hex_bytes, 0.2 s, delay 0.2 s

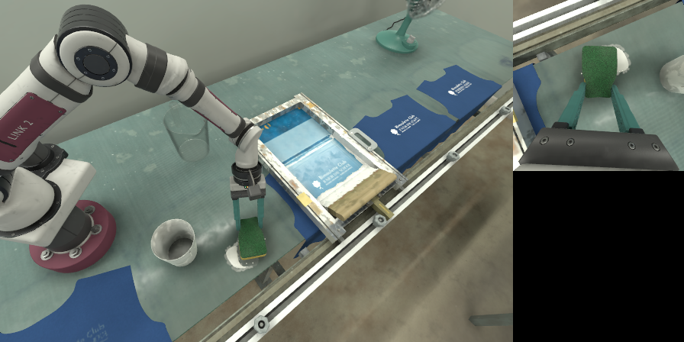R 9 589 229, 6 89 -46, -99 1 -11, 45. Camera 619, 4 83 56, 100 -5 0

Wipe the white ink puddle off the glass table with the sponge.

87A90A87E800800800753
